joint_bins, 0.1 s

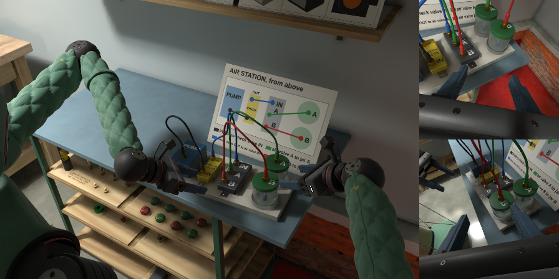R joints 122 81 -119 115 -34 57 -66, 650 -366 222, 12 84 -53, 99 -13 0, 70. L joints 101 22 -99 141 -144 83 98, 536 -128 155, 71 -40 -58, -49 -87 0, 70. Torso joints 532. Base. Camera -59 -732 941, 59 54 -60, 65 -76 -5

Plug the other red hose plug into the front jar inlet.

129 131 129 128 127 131 129 170 129 129 130 129 132 124 123 169 128 128 128 128
